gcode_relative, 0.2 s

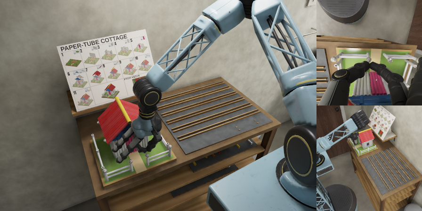R 541 245 128, 0 8 -100, 6 100 8, 0, tips 0 -10 175, 30 125 157, 0 10 177, -30 125 157. Base. Camera -77 489 870, 70 -35 -62, -47 -88 -3

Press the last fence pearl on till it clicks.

G91 G1 X-0.4 Y-7.2 Z-0.3
